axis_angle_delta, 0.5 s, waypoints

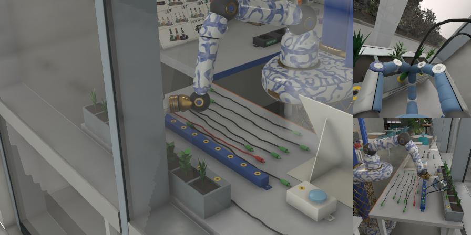R 712 -180 122, 77 -64 -10, -64 -77 3, 1, tips 0 -12 133, 2 2 134, -9 5 132. Base. Camera 1569 1372 1013, -50 -73 -47, -81 58 -5

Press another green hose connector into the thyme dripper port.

position: 0.4 0.2 -0.3; rotation: -0.72 0.69 0.12 26.8; gripper: 0.0; thumb: 0.0 1.0 -0.6; index: -1.4 -0.9 -1.3; middle: 1.2 -0.7 -0.9
base: 0.0 0.0 0.0
